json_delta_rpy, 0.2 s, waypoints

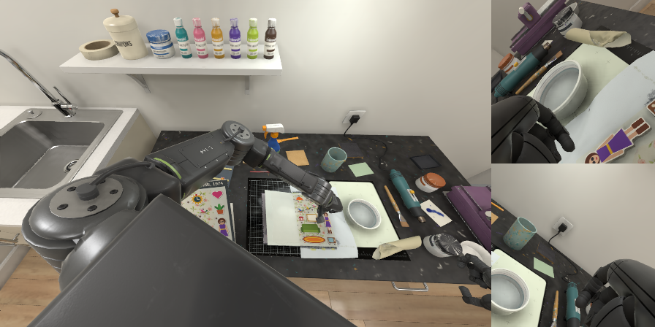R 378 -380 234, 28 9 -95, 91 28 30, 22, tips 14 15 90, 14 63 92, 6 37 62, -8 34 55, -18 33 50. L 463 -118 62, 1 1 -100, -55 84 0, 8, tips 14 -25 90, 15 -54 91, 6 -37 60, -8 -34 52, -18 -33 47. Base. Head 31 54. Camera 114 35 695, 49 31 -81, 52 -85 0

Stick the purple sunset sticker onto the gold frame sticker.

{"right": {"position": {"x": 0.3, "y": 0.6, "z": 0.1}, "grip": 0.28, "thumb": {"thumb_x": 0.0, "thumb_y": -0.1, "thumb_z": 0.0}, "index": {"index_x": 0.1, "index_y": -0.4, "index_z": 0.2}, "middle": {"middle_x": 0.0, "middle_y": 0.0, "middle_z": 0.1}, "ring": {"ring_x": 0.0, "ring_y": 0.1, "ring_z": -0.1}, "little": {"little_x": 0.2, "little_y": 0.0, "little_z": 0.0}}, "left": {"position": {"x": 16.8, "y": 66.9, "z": 13.2}, "rotation": {"roll": -0.1, "pitch": 0.3, "yaw": 8.8}, "grip": 0.18, "thumb": {"thumb_x": -0.7, "thumb_y": 4.8, "thumb_z": -0.3}, "index": {"index_x": -0.6, "index_y": -3.0, "index_z": -0.2}, "middle": {"middle_x": 0.0, "middle_y": -0.1, "middle_z": 1.5}, "ring": {"ring_x": 0.0, "ring_y": 1.0, "ring_z": 2.2}, "little": {"little_x": 0.1, "little_y": 0.0, "little_z": 1.3}}, "base": {"forward": 0.0, "left": -0.1, "turn_left": 0.0}, "head": {"pan": -0.1, "tilt": -0.1}}
